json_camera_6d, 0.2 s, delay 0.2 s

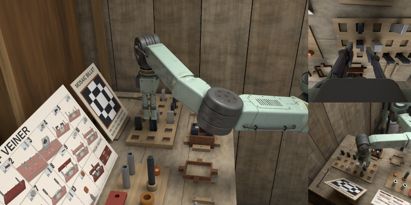R -9 32 1147, 5 88 48, 18 -48 86, 36. Base. Camera 675, -4 -88 -48
{"arm": {"position": [-0.009, 0.032, 1.147], "rotation": [-0.982, -0.047, 0.185, 0.185, -0.478, 0.859], "gripper": 0.036}, "base": [0.000, 0.000, 0.000]}

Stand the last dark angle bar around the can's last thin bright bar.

{"arm": {"position": [-0.012, 0.035, 1.150], "rotation": [-0.982, -0.055, 0.182, 0.186, -0.477, 0.859], "gripper": 0.036}, "base": [0.000, 0.000, 0.000]}
